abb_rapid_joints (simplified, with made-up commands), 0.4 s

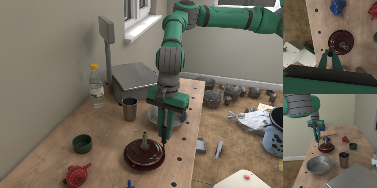R joints -52 94 -99 90 -86 81 21, 23 638 132, -1 0 -100, 87 49 -1, 17. Camera -455 1011 637, 75 -43 -50, -50 -87 1
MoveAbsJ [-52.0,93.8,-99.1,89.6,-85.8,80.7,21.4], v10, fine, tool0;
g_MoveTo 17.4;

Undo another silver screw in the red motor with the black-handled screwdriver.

MoveAbsJ [-52.2,93.6,-99.1,89.5,-86.1,81.3,5.1], v10, fine, tool0;
g_MoveTo 8.2;
